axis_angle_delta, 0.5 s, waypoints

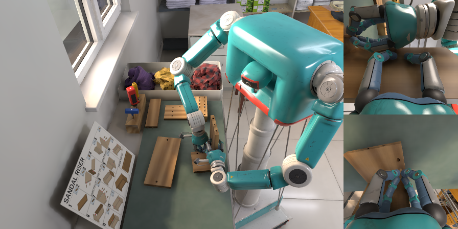R 313 -64 56, -13 7 -99, -97 -23 11, 8, tips 0 -11 123, 10 0 123, 0 11 124, -11 0 124. L 286 -8 153, -43 -91 -1, 63 -30 71, 19, tips 0 19 122, 20 0 123, 0 -14 122, -13 0 122. Base. Camera 755 663 1090, -27 -68 -68, -90 43 -7

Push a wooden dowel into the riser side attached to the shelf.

right position: -0.1 0.1 1.3; gripper: 1.4; thumb: 0.0 -0.3 0.0; index: 0.3 0.0 0.0; middle: 0.0 0.3 -0.1; ring: -0.3 0.0 -0.1
left position: 0.0 0.1 -0.3; rotation: 0.99 -0.08 0.07 0.7; gripper: 0.4; thumb: 0.1 -2.6 -1.7; index: -4.2 -0.2 -4.1; middle: 0.4 4.0 -4.2; ring: 3.6 -0.3 -3.5
base: 0.0 0.0 0.0
